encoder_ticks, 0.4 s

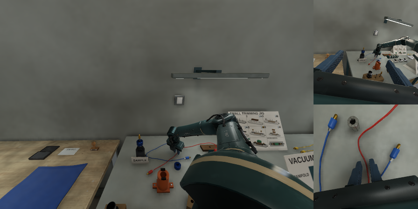R joints 82 83 -114 81 -109 59 99, 362 -639 28, 0 -34 -94, -100 0 0, 20. L joints 25 25 7 131 -83 76 -21, 383 111 400, 28 -96 -7, -96 -28 -3, 110. Torso joints 470. Base. Head -51 18. Camera 88 -72 592, 60 -74 -32, -78 -63 0
2977,2987,756,2965,809,2725,3178,20,2338,2336,2125,3544,1099,2912,1806,110,470,0,0,2048,1469,2257

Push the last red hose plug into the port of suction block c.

2958,2971,750,2947,814,2700,3184,20,2338,2335,2125,3544,1099,2912,1805,110,470,0,0,2048,1469,2257
